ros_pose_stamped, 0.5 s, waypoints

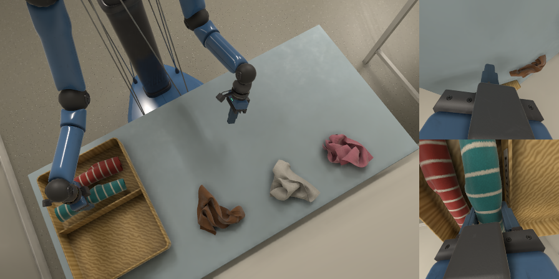R 536 -484 102, 0 -1 -100, 100 0 0, 52. L 524 161 88, 30 -43 -85, 91 -13 39, 0. Base. Camera 932 -107 1318, -29 12 -95, 49 87 -4
right_pose: {position: {x: 0.5363, y: -0.4844, z: 0.1021}, orientation: {x: 0.708, y: 0.706, z: -0.002, w: 0.003}}
right_gripper: {position: 0.0518}
left_pose: {position: {x: 0.5241, y: 0.1608, z: 0.0885}, orientation: {x: 0.751, y: 0.601, z: -0.017, w: 0.273}}
left_gripper: {position: 0.0000}
base: {forward: 0.0000, left: 0.0000, turn_left: 0.000}

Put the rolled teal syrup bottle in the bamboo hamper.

right_pose: {position: {x: 0.5353, y: -0.4861, z: 0.0981}, orientation: {x: 0.708, y: 0.706, z: 0.005, w: 0.006}}
right_gripper: {position: 0.0417}
left_pose: {position: {x: 0.5247, y: 0.1612, z: 0.0882}, orientation: {x: 0.751, y: 0.601, z: -0.017, w: 0.273}}
left_gripper: {position: 0.0001}
